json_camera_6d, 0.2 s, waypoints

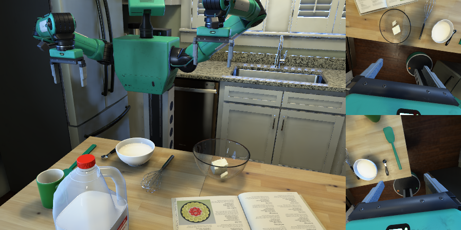R -386 -126 1042, -1 92 39, -95 -13 29, 110. L 140 -188 989, -1 92 39, -95 -13 29, 110. Camera 591, 1 -92 -38
{"right": {"position": [-0.386, -0.126, 1.042], "rotation": [-0.321, 0.363, -0.875, -0.947, -0.131, 0.293], "gripper": 0.110}, "left": {"position": [0.140, -0.188, 0.989], "rotation": [-0.320, 0.363, -0.875, -0.947, -0.130, 0.292], "gripper": 0.110}}

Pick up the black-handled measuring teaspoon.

{"right": {"position": [-0.386, -0.127, 1.042], "rotation": [-0.321, 0.363, -0.875, -0.947, -0.131, 0.293], "gripper": 0.110}, "left": {"position": [0.140, -0.188, 0.990], "rotation": [-0.320, 0.363, -0.875, -0.947, -0.130, 0.292], "gripper": 0.110}}
